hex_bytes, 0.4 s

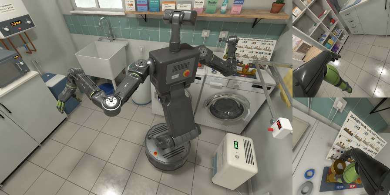R 761 693 1285, -1 100 0, 68 1 74, 47, tips 15 15 124, 24 77 126, 6 77 125, -10 42 56, -22 42 51. L -511 616 614, 1 100 1, 80 -1 60, 96, tips 15 12 123, 21 -106 124, 4 -106 125, -13 -107 122, -28 -104 102. Base. Camera 1700, -4 68 73, 100 5 0

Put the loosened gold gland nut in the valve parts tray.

C8E7A787D7F78107BCA96800800800800800800800800800800800800800800800800800800800800800000800800800800800800800800800800800800800800800800800800
